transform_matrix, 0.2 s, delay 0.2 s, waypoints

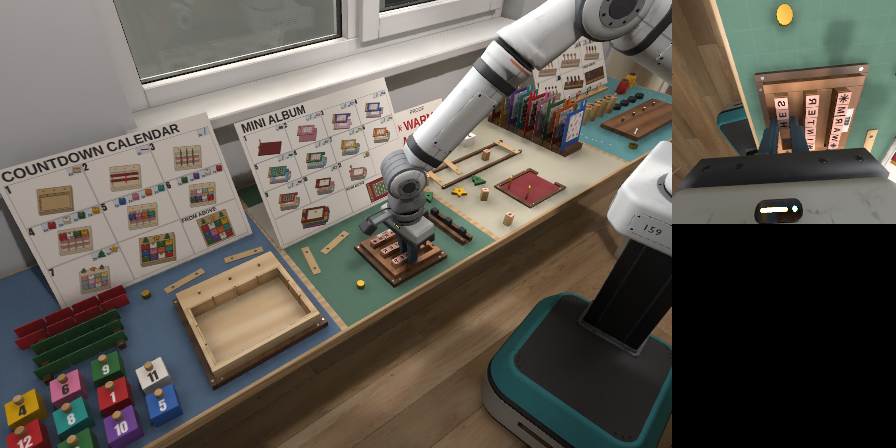R 475 -387 780, -17 3 -99, -18 -98 0, 15. Base. Camera 1018 -24 1416, -51 -56 -65, -72 69 -3
matrix: 0.969 -0.179 -0.168 0.475 -0.177 -0.984 0.029 -0.387 -0.171 0.002 -0.985 0.780; gripper: 0.015
base: 0.000 0.000 0.000

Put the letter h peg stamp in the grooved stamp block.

matrix: 0.969 -0.180 -0.168 0.475 -0.177 -0.984 0.029 -0.387 -0.170 0.002 -0.985 0.780; gripper: 0.027
